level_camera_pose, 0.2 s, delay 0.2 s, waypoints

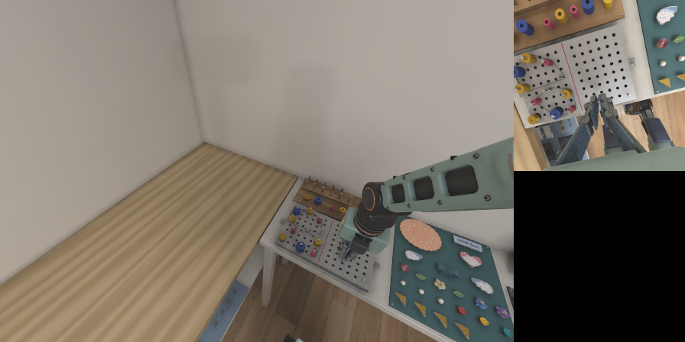R 261 571 276, 5 99 10, 86 1 -51, 6. Base. Camera 647, 0 66 75, 100 0 0
R565643319505599510586501449006 B500500500

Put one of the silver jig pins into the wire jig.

R565646315504600509586501449000
